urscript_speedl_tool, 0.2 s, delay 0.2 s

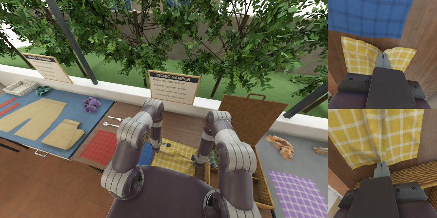R 237 883 247, 2 100 7, 34 -7 94, 3. L -49 883 347, 2 100 6, 33 -7 94, 3. Base. Head 15 48. Camera 956, 0 75 67, 100 0 0

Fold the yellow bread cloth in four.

speedl(in_tool([0.003, 0.021, -0.134, -0.25, -0.03, 0.10]), a=5) # right
rq_move(240) # right
speedl(in_tool([-0.002, 0.055, -0.126, -0.27, -0.03, 0.10]), a=5) # left
rq_move(240) # left
set_base([0.000, 0.000, 0.00])
set_head([0.00, 0.00])
